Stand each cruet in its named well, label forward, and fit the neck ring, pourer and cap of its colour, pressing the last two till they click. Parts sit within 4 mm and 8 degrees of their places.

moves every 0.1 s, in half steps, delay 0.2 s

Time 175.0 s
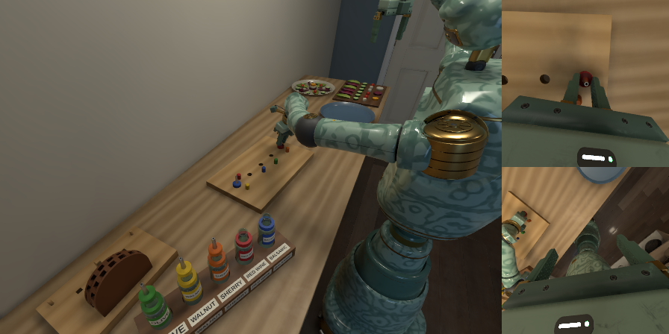C538 R623549501500600500594500534110e687527513 L530651489480595523576500564022e538587405

L500500500500500500478
hold
hold
hold
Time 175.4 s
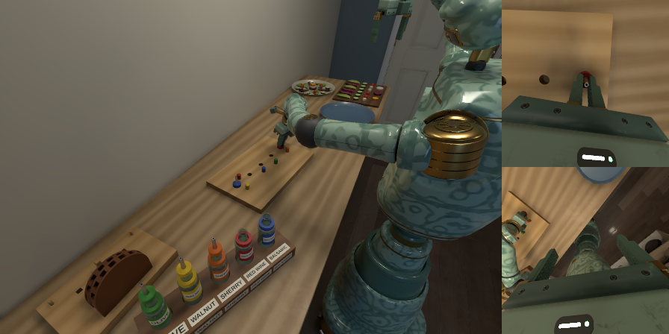C538 R623549501500600500594500534110e687527513 L530651489481595523576500564009e538587405

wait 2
L499478498
L498456494500498500500
L492436473500488500500
L486430448500478500500
L479438423499474498500
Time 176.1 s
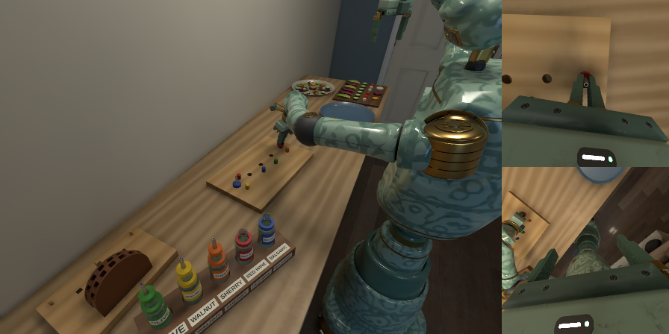C538 R623549501500600500594500534110e687527513 L530647489480595523576500565009e537585404

L474452408499472498500
L470462400499474498500
L469466396498474499500
L471470396498474499500
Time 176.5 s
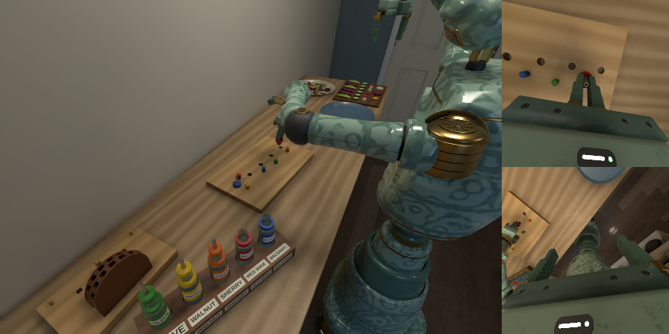C538 R623549501500600500594500534110e687527513 L526634474476595520563499577009e527577392

L471474396498474501500
L469476396500476500500
L469476396499476498500
L471476394498474499500
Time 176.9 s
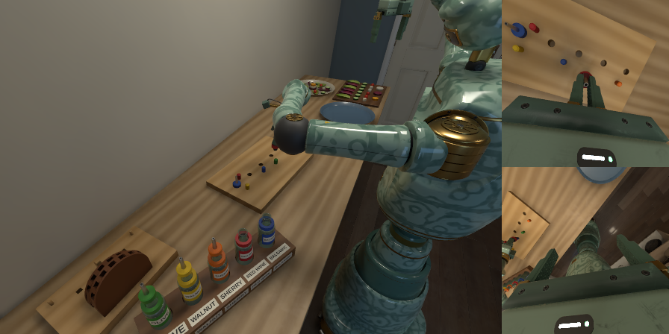C538 R623549501500600500594500534110e687527513 L518627450473595515546500589009e518571368

L471478394498474499500
L471480394498476499500
L471478394500476500500
L471478394500476500500
